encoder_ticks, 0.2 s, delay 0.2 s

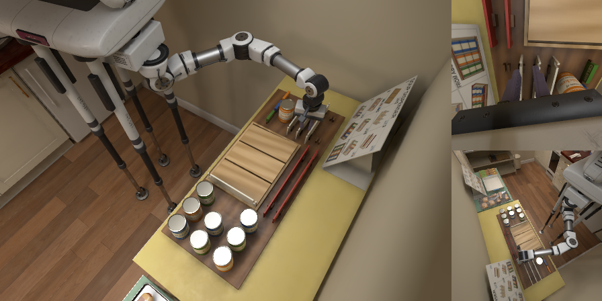R joints -48 95 89 76 85 92 57, 840 109 133, 0 0 -100, -100 -8 0, 22. Torso joints 677. Base. Camera 905 -682 1093, -28 48 -83, 91 42 -6
1499,3132,3063,2911,3018,3094,2702,22,677,0,0,2048

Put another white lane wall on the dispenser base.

1511,3100,3085,2771,3043,3073,2999,22,677,0,0,2048
